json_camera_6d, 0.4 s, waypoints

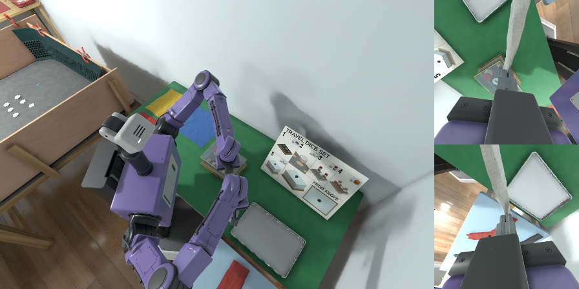R 70 278 882, 6 65 75, 99 -13 4, 2. L 46 124 984, 2 53 84, -99 12 -5, 2. Base. Camera 1146, -4 -54 -84
{"right": {"position": [0.070, 0.278, 0.882], "rotation": [-0.120, -0.746, 0.655, 0.991, -0.128, 0.036], "gripper": 0.002}, "left": {"position": [0.046, 0.124, 0.984], "rotation": [0.127, 0.837, -0.533, -0.992, 0.120, -0.049], "gripper": 0.002}, "base": [0.000, 0.000, 0.000]}

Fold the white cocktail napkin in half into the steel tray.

{"right": {"position": [0.070, 0.276, 0.883], "rotation": [-0.119, -0.744, 0.658, 0.991, -0.128, 0.035], "gripper": 0.004}, "left": {"position": [0.044, 0.122, 0.985], "rotation": [0.127, 0.837, -0.532, -0.992, 0.120, -0.048], "gripper": 0.004}, "base": [0.004, 0.000, -0.043]}
